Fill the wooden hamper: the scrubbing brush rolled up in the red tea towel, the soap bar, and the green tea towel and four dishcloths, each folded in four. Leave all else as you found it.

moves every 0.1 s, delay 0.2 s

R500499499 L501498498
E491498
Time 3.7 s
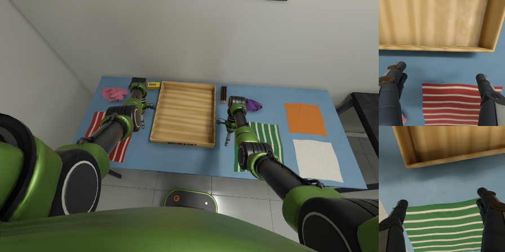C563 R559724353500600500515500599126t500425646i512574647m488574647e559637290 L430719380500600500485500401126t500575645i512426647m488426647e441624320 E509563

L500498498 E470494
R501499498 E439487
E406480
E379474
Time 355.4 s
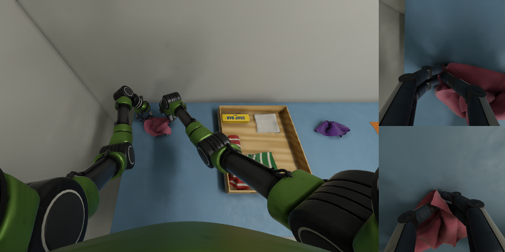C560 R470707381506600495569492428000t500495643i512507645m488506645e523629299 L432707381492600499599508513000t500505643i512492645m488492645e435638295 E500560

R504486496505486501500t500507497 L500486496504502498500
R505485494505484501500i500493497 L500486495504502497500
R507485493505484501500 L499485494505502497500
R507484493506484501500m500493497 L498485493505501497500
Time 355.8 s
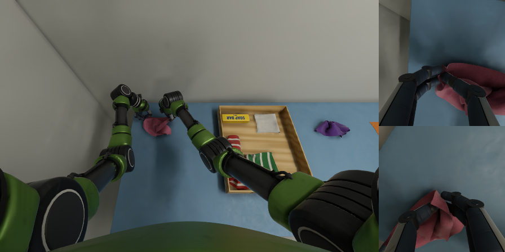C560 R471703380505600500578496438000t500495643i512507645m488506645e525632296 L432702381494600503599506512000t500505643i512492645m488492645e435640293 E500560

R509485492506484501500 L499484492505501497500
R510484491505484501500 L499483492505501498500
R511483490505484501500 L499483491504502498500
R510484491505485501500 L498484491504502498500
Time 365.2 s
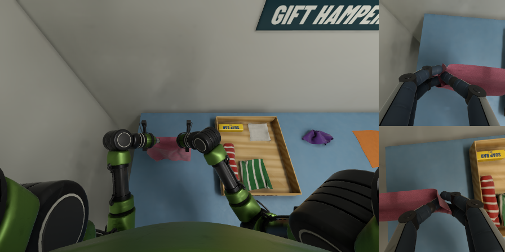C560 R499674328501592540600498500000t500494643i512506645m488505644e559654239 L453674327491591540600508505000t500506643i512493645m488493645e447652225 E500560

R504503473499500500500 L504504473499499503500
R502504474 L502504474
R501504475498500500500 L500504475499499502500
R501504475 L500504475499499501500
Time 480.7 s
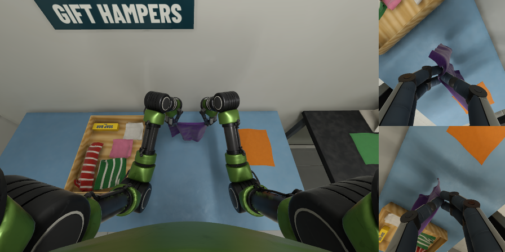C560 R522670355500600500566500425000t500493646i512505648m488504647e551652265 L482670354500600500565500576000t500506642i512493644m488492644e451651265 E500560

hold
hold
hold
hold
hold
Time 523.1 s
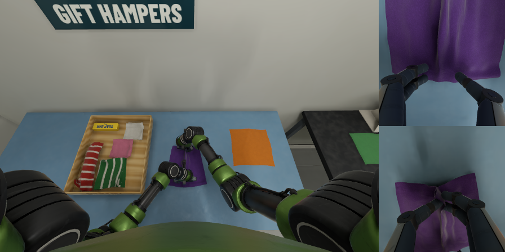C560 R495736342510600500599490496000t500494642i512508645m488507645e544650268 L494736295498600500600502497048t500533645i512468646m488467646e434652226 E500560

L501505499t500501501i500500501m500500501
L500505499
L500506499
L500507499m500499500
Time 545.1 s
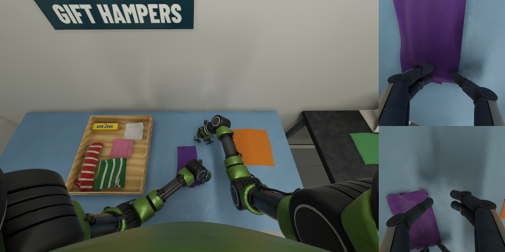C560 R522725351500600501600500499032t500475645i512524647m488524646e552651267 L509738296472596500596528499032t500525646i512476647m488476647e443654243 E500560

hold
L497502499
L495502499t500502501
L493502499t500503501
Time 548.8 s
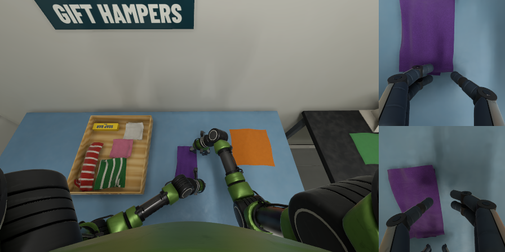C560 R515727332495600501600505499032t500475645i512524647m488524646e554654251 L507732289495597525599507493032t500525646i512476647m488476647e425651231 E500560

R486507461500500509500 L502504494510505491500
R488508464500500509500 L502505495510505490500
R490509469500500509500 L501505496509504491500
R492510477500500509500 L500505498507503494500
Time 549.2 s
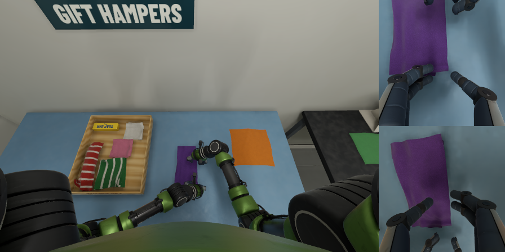C560 R509730319485599501599515499032t500475645i512524647m488524646e557654240 L508733287507592537599497487032t500525646i512476647m488476647e418649230 E500560

R494510484500500509500 L500504499
R497510491 L500504499
R500510496500500503500 L500505499
R500511499 L500506499
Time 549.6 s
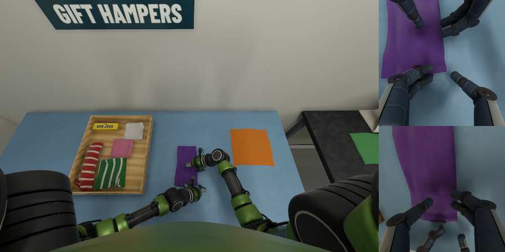C560 R506733311474597501597526499032t500475645i512524647m488524646e559653233 L509735287515589544598492483032t500525646i512476647m488476647e415648229 E500560

R500511500 L500506500
R500512500 L500506500
R500512499 L500506500
R500508499
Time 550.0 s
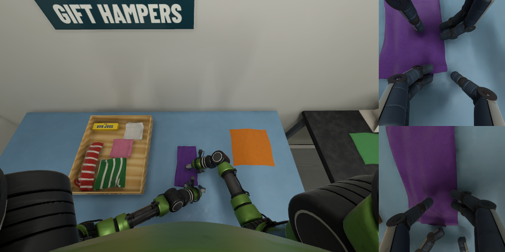C560 R506738310473596501596527499032t500475645i512524647m488524646e559653234 L508737287515589544598492483032t500525646i512476647m488476647e416648229 E500560

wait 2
Ri500501500
L500501500
L500504500
Rm500501501 L499505501
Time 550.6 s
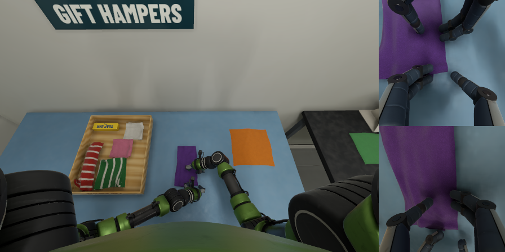C560 R506740310473596501596527499031t500475645i512523646m488524646e558654235 L508738287515589544598492483032t500525646i512476647m488476647e416648230 E500560

Ri500502501 L500505501
L500503501
Rm500502501
L501502500
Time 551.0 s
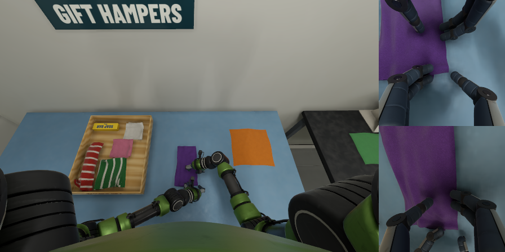C560 R506740310473596501596527499031t500475645i512524646m488523646e558654235 L508740287515589544598492483032t500525646i512476647m488476646e417649230 E500560

L502502500m500499501
Rm500502500 L503502500m500498501
L504501500
L505502500
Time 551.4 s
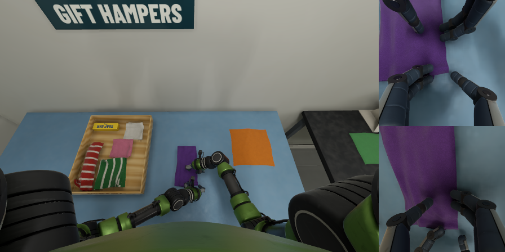C560 R506740311473596501596527499032t500475645i512524647m488524647e558654235 L509740288515589544598492483032t500525646i512476647m488477646e418649230 E500560

L506502500
L506502500
L507502500
R501501500i500502500 L508502499
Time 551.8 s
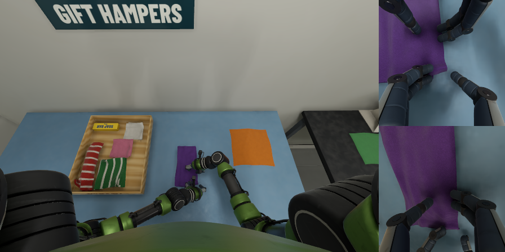C560 R506740311473596501596527499032t500475645i512524647m488524646e558653235 L510740288514589544598492483033t500525646i512476647m488475646e419649231 E500560

L509502499
L510502499m500501501
Rm500502501 L511502499
L509502498m500502501
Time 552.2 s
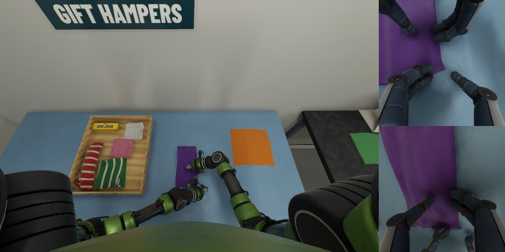C560 R506740311473596501596527499032t500475645i512524646m488524646e558654235 L513740288514589544598492483033t500525646i512476647m488474646e420650232 E500560

hold
Ri500502501m500503501
L501502499m500503501
hold
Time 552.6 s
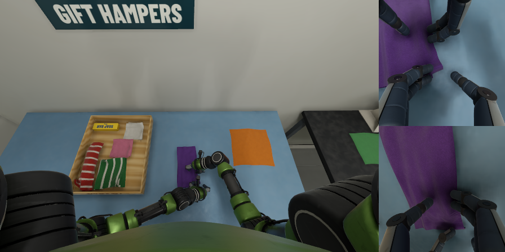C560 R506740311473596501596527499032t500475645i512524646m488524646e558654235 L515740288514589544598492483033t500525646i512476647m488474647e422650234 E500560

hold
R501498499 Lm500503500
R502495498
R503494498
R503496497i500499500m500499500 Lm500503500
R502500497
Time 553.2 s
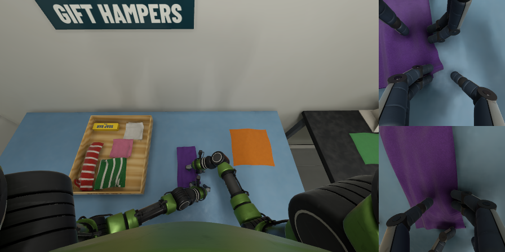C560 R507739310473596501596527499033t500475645i512525647m488526647e559653235 L516739288514589544598492483032t500525646i512476647m488476647e422650234 E500560

R502503497
R502504497
R502505497
R501503497 Lm500501500
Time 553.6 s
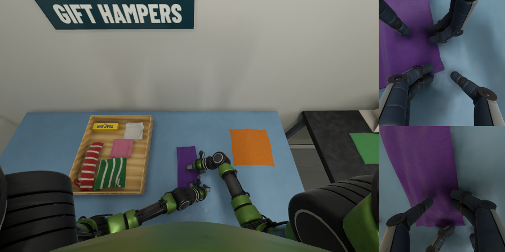C560 R507739309473596501596527499033t500475645i512525647m488525647e559653233 L516740288515589544598492483032t500525646i512476647m488477647e422651234 E500560

R500502496
R500501495 Lm500500499
R500501495m500501500
R500501495i500501500
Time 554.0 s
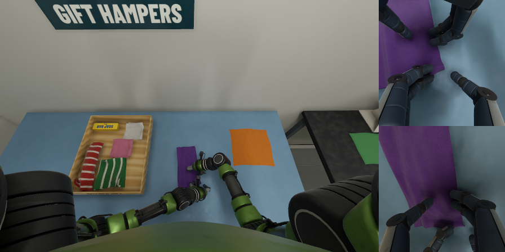C560 R508740308473596501596527499032t500475645i512524647m488524647e559653233 L516740288515589544598492483032t500525646i512476647m488477647e422650234 E500560

R499501495
R499501495 Lm500499501
R499501494
R498501494 Lm500499501
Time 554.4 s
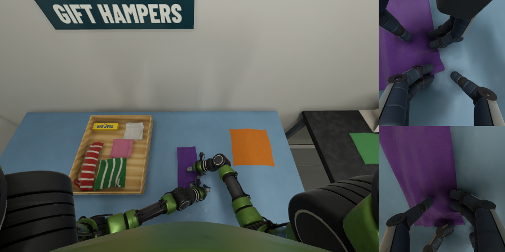C560 R508740307473596501596527499031t500475645i512523647m488523646e559653232 L516740288515589544598492483032t500525646i512476647m488477646e422651234 E500560

R498501494i500502500m500502500 Lm500498501
R497501494
R497501494
Rm500502501
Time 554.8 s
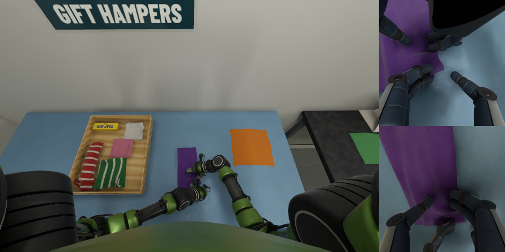C560 R507740306473596501596527499031t500475645i512523646m488523646e560653231 L516740288515589544598492483032t500525646i512476647m488477646e422651234 E500560

R499500497 Lm500497501
Rm500502501
hold
R500501499
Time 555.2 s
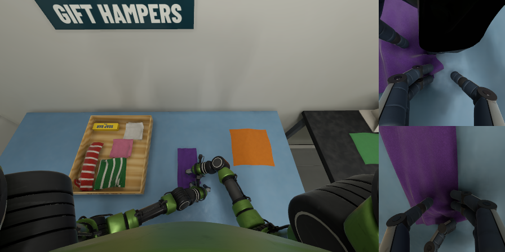C560 R506740304473596501596527499032t500475645i512524646m488524646e560653230 L516740288515589544598492483032t500525646i512476647m488477646e422651234 E500560

Ri500501501 L499501498
L499497496
L499492493m500496502
L500487493m500498501
L500486494m500501500
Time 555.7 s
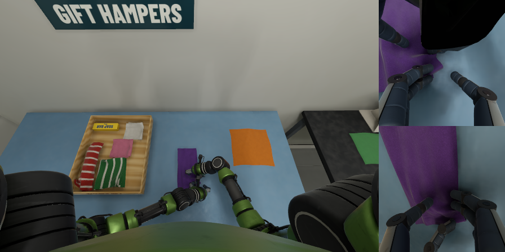C560 R506740304473596501596527499032t500475645i512524647m488524646e560653230 L515739287515589544598492483033t500525646i512476647m488475647e421650234 E500560

Rm500502501 L500487495m500502499
R500500499 L499489496499500500500t500501500i500499500m500501499
R500495500 L499490498497500502500
R500489501 L498491499494502503500t500502500i500498500m500499500
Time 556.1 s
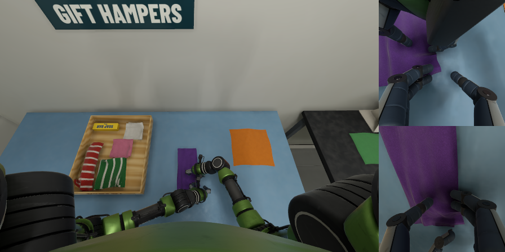C560 R506740304473596501596527499032t500475645i512524647m488524647e560653230 L515734285515589544598492483033t500525646i512476647m488475647e418650234 E500560

R500482503m500501500 L498490501493503504500m500499500
R501478504i500499499m500499499 L496491500492503504500i500498500m500498500
R502479507500500497500 L494491501492503504500
R504482511500500494500t500499500 L492491501492503504500t500502500i500498500m500498500
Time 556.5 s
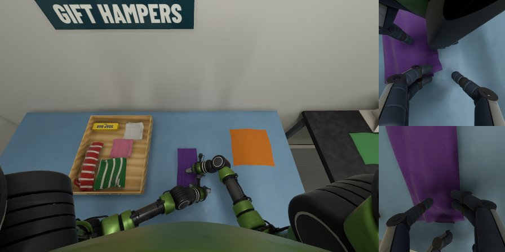C560 R506736305473596501596527499033t500475645i512525647m488526647e560652228 L515731285512592537598494481036t500527646i512474647m488474647e418649232 E500560

R507485516500500492500i500501500 L490492502492503504500
R512486522500500491500m500501500 L489492502492503505500i500498500m500498500
R517487528500500491500t500499500 L487494503492503505500
R521487534500500491500 L486494503492503505500t500502500m500498500
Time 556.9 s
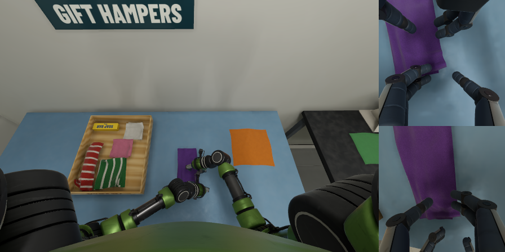C560 R508729309480598501598520499033t500474645i512524646m488524646e560653229 L511728286509596527598497478039t500529646i512472647m488472647e420649229 E500560

R525489539500500491500 L484495503492503504500i500499500
R528490544500500491500t500499500i500501500m500501500 L484495504492503504500i500498500m500498500
R531491548500500491500 L483496505492503504500
R532493548500500491500 L483496505493502504500
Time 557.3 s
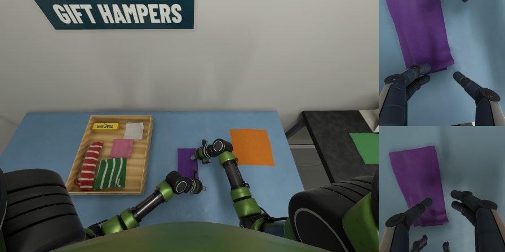C560 R516725322490600501600510499034t500474645i512525646m488525646e557654237 L506726286505598517597500474043t500531646i512471647m488471647e423650226 E500560

R523495534 L488498503495502504500
L494499501
R503499503
hold
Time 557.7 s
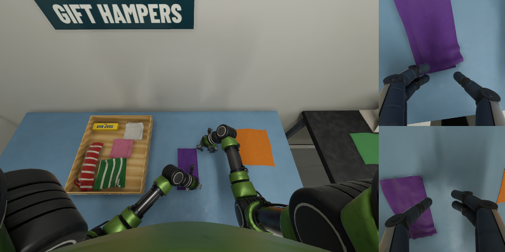C560 R526723337499600500600501499036t500473646i512526646m488526646e555654251 L501725288501600509596502471044t500531646i512470647m488469647e427650224 E500560

hold
hold
hold
R499500500
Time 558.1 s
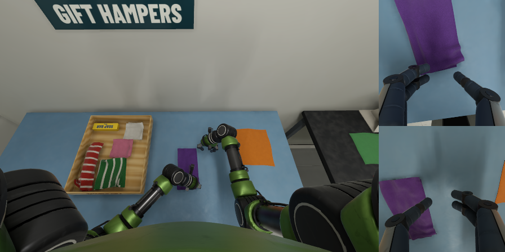C560 R527723337500600501600500499036t500473646i512526646m488526646e555654252 L500725288500600509596502471044t500531646i512470647m488469647e428650225 E500560

L500500500
L500500500
hold
hold
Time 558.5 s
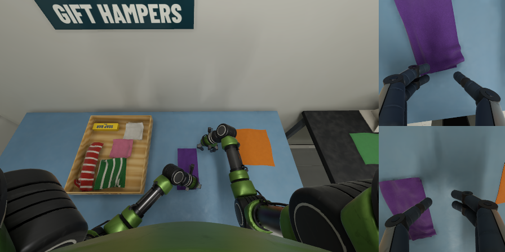C560 R527723337500600500600500499036t500473646i512526646m488526646e555654252 L500725288500600509596503471044t500531646i512470647m488469647e428650225 E500560

R506497497 L499500508500506500500t500501500
R512494495501500500500t500499500i500501500m500501500 L498500516500512500500t500502500i500499500m500499500
R516491494 L498500521499516501500
R517491493502500500500i500501500 L498501521499518501500
R517491493 L498502520499518501500
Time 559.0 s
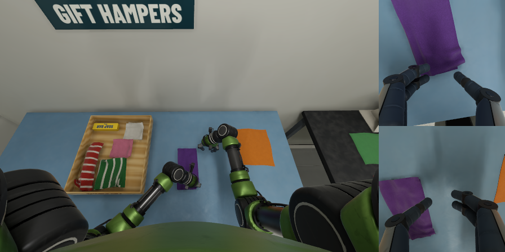C560 R528722337500600501600500499036t500473646i512526646m488526646e555654251 L500725291501600509594502465045t500532646i512469647m488469647e430651226 E500560

R517491493502499499500i500501500m500501500 L498502519499518501500i500499500m500499500
R517491493 L498502518499518501500
R517491493502500499500t500499500i500501500 L498503517499518501500t500501500i500499500m500499500
R517491493502500500500 L498504517499518502500
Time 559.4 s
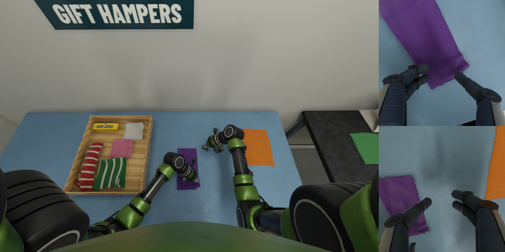C560 R534719335499600503600501500038t500472646i512527646m488527646e555654247 L499726298502600507583503445047t500533646i512469647m488469647e437653233 E500560

R517492493t500499500i500501500m500501500 L498505516500518502500t500502500i500499500m500499500
R517491494502499500500 L498505514499518501500
R516491493t500499500i500501500 L498505513499518501500i500498500m500499500
R516491493502500499500 L498505513499518501500m500499500
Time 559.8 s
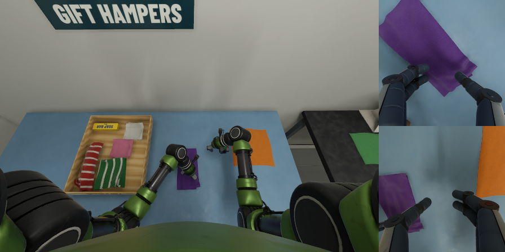C560 R541716333500600505600500500039t500471646i512528646m488528646e555654243 L499728305502600506569503427048t500533646i512468647m488468647e443654241 E500560

R516491493t500499500i500501500m500501500 L498505512500517501500m500498500
R517491493502500499500 L499506510499517501500m500499500
R516492494 L499506509499518501500t500501500i500499500m500499500
R511495495 L499506508499518502500
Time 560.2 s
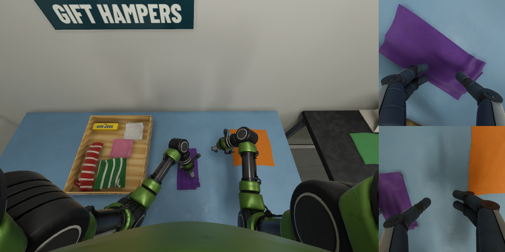C560 R547713330500600508600500500041t500470646i512528646m488528646e555654240 L498730310502600504550503414051t500534646i512466647m488467647e447654249 E500560

L499506507500518502500t500502500m500499500
L499507505499518501500i500499500
R499499499 L499507504499518501500m500498500
L499507503499518501500m500499500
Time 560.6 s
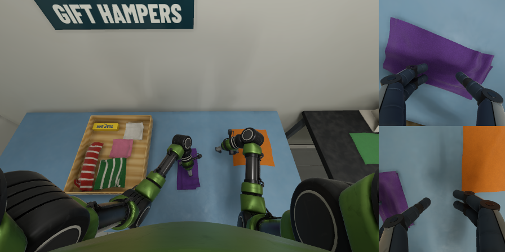C560 R551711329500600509600500500042t500470646i512529646m488529646e554654239 L497732313501600503529503404052t500535646i512466647m488466647e451653255 E500560

L500507501500517501500
L500508500500511501500i500499500
L500509499
L499510499500501500500
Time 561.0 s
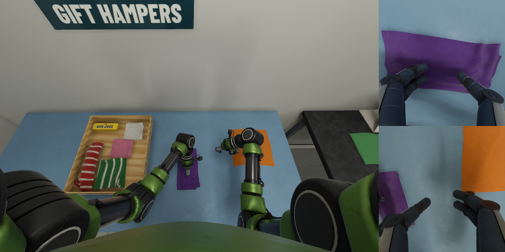C560 R551711329501600509600499500042t500470646i512529646m488529646e554654239 L497735314501600502507502400054t500536646i512465647m488465647e454652260 E500560

L499511499
L499512500
L500511500
L500508499
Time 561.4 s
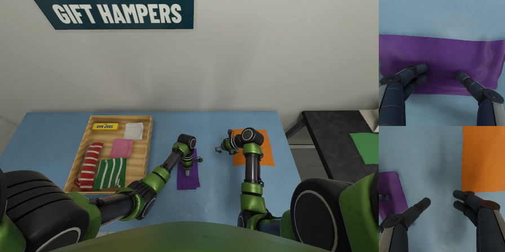C560 R551711329501600509600499500042t500470646i512529646m488529646e554654239 L497739314500600502503502400054t500536646i512465647m488465647e455652262 E500560

hold
Lt500499500i500501500m500501500
Lt500499500i500502500
Lt500496499i500504499m500503499
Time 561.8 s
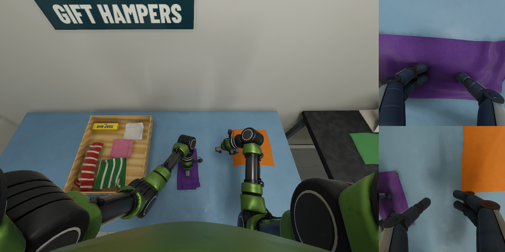C560 R551711329501600509600499500042t500470646i512529646m488529646e554654239 L497741315500600501503501400054t500536646i512464647m488465647e456652263 E500560

L499503499t500487497i500510498m500510498
Lt500479495i500516497m500516497
R500499499 Lt500482496i500514498m500515498
Lt500491498m500509499
Lt500498502i500504501m500504501
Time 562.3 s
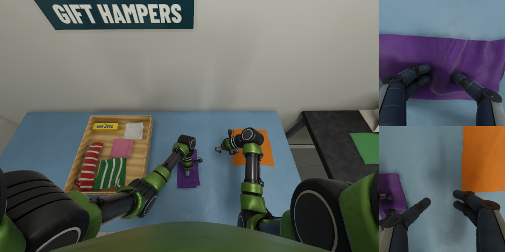C560 R551711329500600509600499500042t500470646i512529646m488529646e554654239 L497742315500600502503502400034t500525643i512473645m488473645e456652263 E500560

Lt500501502i500501501
Lt500505502i500497501m500497501
Lt500511503i500492502m500491502
Lt500515503i500488502m500488502
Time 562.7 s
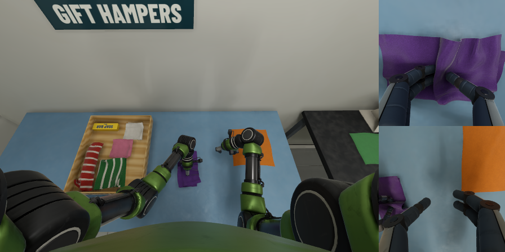C560 R551711329500600509600499500042t500470646i512529646m488529646e554654239 L497742315500600502503502400017t500516642i512481645m488482645e456652263 E500560

Lt500515503i500488502m500488502
Lt500513501i500490501m500490501
Lt500511501i500492501m500491501
Lt500509501i500494501
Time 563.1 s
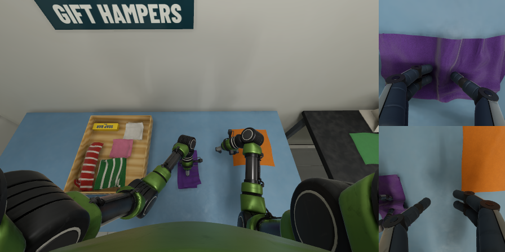C560 R551711329500600509600499500042t500470646i512529646m488529646e554654239 L497741315500600502503502400036t500526645i512473646m488473646e456652263 E500560

Lt500503501i500498501m500498501
Lt500491499i500507499m500507499
Lt500481496i500515497m500515497
Lt500472491i500521494m500521494
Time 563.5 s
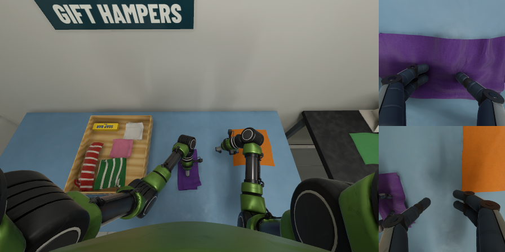C560 R551711329500600509600499500042t500470646i512529646m488529646e554654239 L497741315500600502503502400051t500535645i512467647m488467647e456652263 E500560

Lt500480494i500517496m500517496
Lt500493499i500508499m500508499
Lt500503503i500501502m500501502
Lt500506504i500497503m500497503
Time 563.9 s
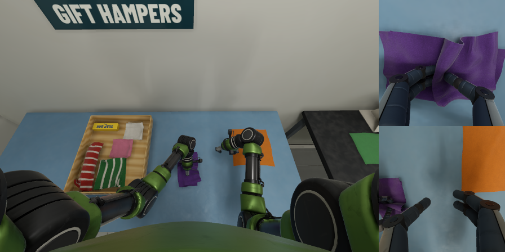C560 R551711329500600509600499500042t500470646i512529646m488529646e554654239 L497742315500600502503502400007t500510639i512486642m488486642e456652263 E500560

Lt500510504i500492503m500492503
Lt500515504i500486503m500487503
Lt500515503i500485502m500486502
Lt500513502i500487502m500487502
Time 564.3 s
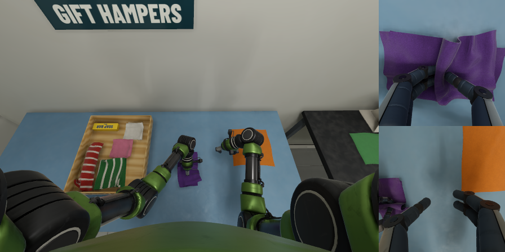C560 R551711329500600509600499500042t500470646i512529646m488529646e554654239 L497742315500600502503502400012t500515643i512486644m488486644e456652263 E500560

Lt500511501i500490501m500489501
Lt500509501i500492501m500492501
Lt500507501m500494501
Lt500497500i500502500m500502500
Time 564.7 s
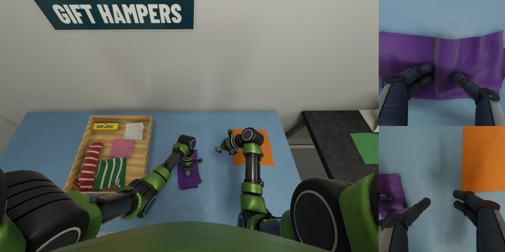C560 R551711329500600509600499500042t500470646i512529646m488529646e554654239 L497741315500600502503502400039t500528645i512472646m488472646e456652263 E500560

Lt500486497i500512498m500511498
Lt500476492i500520495m500519495
Lt500476491i500521494m500520494
Lt500487496i500512497m500513497
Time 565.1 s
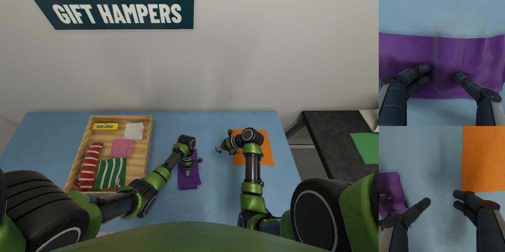C560 R551711329500600509600499500042t500470646i512529646m488529646e554654239 L497741315500600502503502400038t500527644i512472646m488472646e456652263 E500560

Lt500499502i500503501m500504501
Lt500504505i500498503m500499503
Lt500507505i500495503m500495503
Lt500513504i500490503m500490503
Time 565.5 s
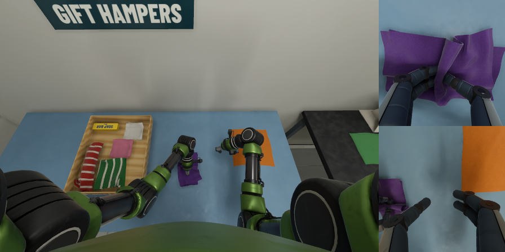C560 R551711329500600509600499500042t500470646i512529646m488529646e554654239 L497742314500600502503502400001t500507639i512489642m488489642e456652263 E500560

Lt500515504i500486503m500486503
Lt500514502i500487502m500487502
Lt500512502i500489502m500489502
Lt500510501i500492501m500492501
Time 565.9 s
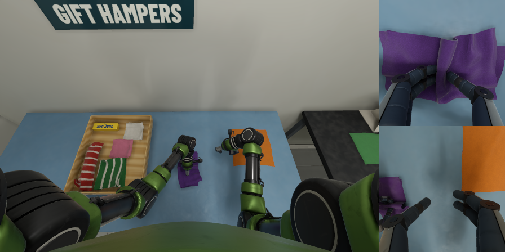C560 R551711329500600509600499500042t500470646i512529646m488529646e554654239 L497742315500600502503502400019t500518644i512482645m488482645e456652263 E500560

Lt500508502m500494501
Lt500504501i500497501m500497501
Lt500492499i500507499m500507499
Lt500482494i500516496m500515496
